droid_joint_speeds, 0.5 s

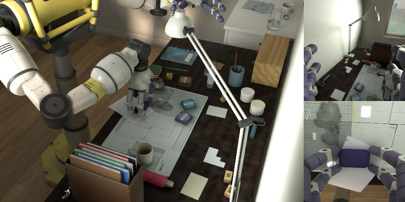R joints 66 11 -77 103 68 -102 159, 547 44 779, 0 0 -100, 30 -95 0, 82, tips 30 -55 234, 29 53 234, -29 54 234, -29 -52 234. L joints 12 54 11 126 102 -48 68, 663 350 1210, 61 -79 -7, -79 -61 3, 202, tips 29 117 235, 29 -117 234, -29 -117 234, -29 117 234. Torso joints 609. Camera 1443 -1003 1953, -48 60 -64, 79 61 -1

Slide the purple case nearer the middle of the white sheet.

[-0.05, 0.09, 0.04, 0.09, -0.03, -0.03, 0.23, 0.67, 0.000, -0.008, 0.001, 0.000, 0.005, 0.001, 0.000, 0.007, 0.001, 0.000, -0.004, 0.001, 0.00, 0.00, 0.00, 0.00, 0.00, 0.00, 0.00, 0.00, 0.000, 0.000, 0.000, 0.000, 0.000, 0.000, 0.000, 0.000, 0.000, 0.000, 0.000, 0.000, 0.000]
